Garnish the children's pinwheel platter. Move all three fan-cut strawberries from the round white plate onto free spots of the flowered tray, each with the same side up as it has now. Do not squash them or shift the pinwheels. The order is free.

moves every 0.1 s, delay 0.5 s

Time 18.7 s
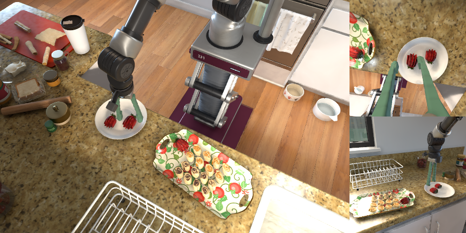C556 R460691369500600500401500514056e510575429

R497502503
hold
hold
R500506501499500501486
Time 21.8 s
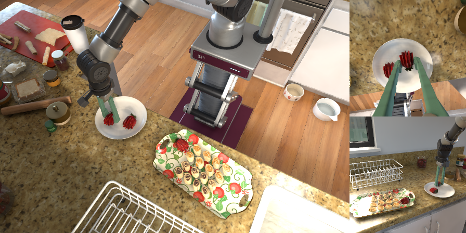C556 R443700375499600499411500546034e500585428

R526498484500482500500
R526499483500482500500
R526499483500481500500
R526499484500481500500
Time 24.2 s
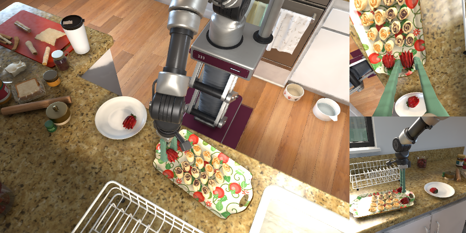C556 R498697337500600500438500421034e518584414

R500515501499499500507
R500508502
hold
R501499501500500500500
hold
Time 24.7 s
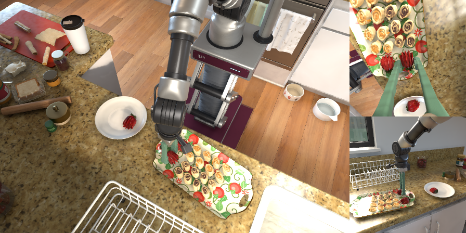C556 R498702337500600501440500420034e518586412

hold
hold
R501488502
R500477503500501500500
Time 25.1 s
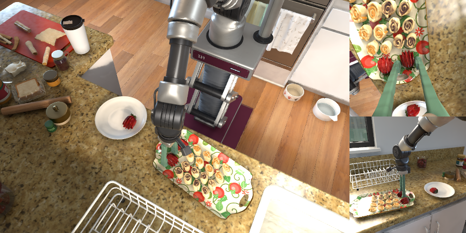C556 R498706337500600500440500420041e517588411

R496469508500507500500
R491469513500513500514
R484477519500520500500
R480487524500525500500
R478494526500527500500
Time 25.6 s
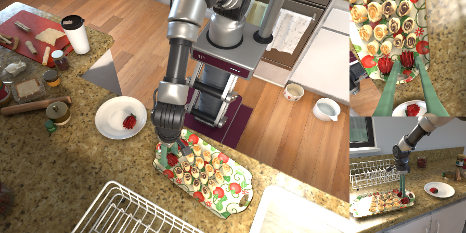C556 R498704337500600500440500420041e517587411

R477497526500527500500
R477498526500527500500
R478499526500526500500
R477500527500527500500
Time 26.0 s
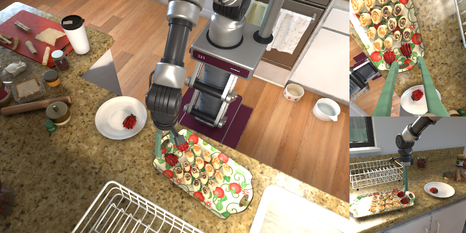C556 R494692342500600500426500432055e519580417

R477499526500527500500
R478500526500527500500
R478500526500527500500
R478501527500526500500
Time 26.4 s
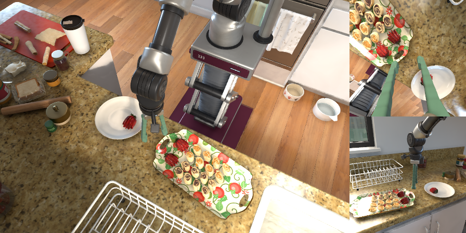C556 R484691352500600500406500467055e517575423

R477502526500525500500
R480506523500520500500
R484509519500514500500
R491506512500507500500
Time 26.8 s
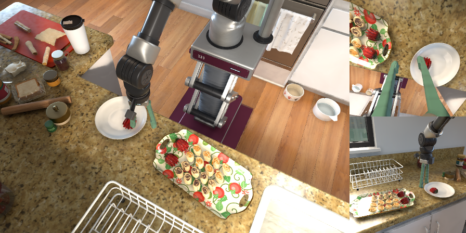C556 R474691363500600500400500507055e516573426

hold
hold
R501499501
R500501501500500500491
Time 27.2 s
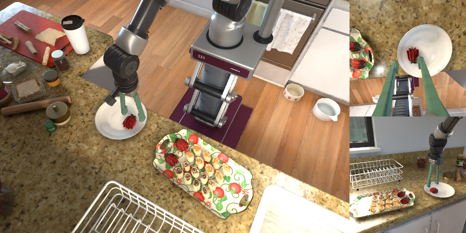C556 R464693373500600500409500542055e513573429

R500506501500501500500
R499513501500502500500
R499518502500502500500
R500519502
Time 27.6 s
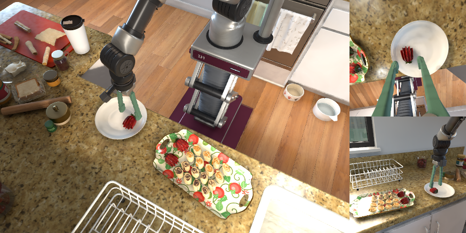C556 R461695376500600500412500547055e512573430

R501516502
R501511501
R500505501
hold
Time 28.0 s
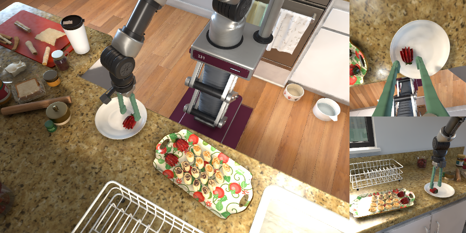C556 R461698375500600500413500549046e511575428

hold
R501499501500500500495
hold
hold
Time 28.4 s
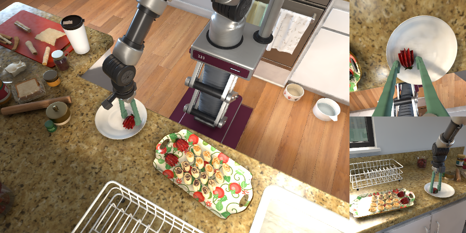C556 R461705376500600500413500549046e508579426

hold
hold
hold
hold
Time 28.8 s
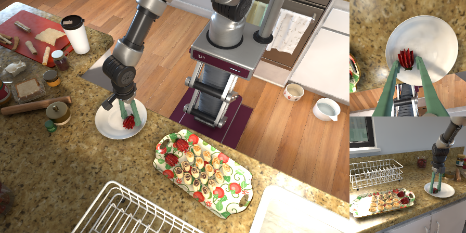C556 R461705375500600500413500549046e508579426

R501499502500500500497
hold
hold
hold
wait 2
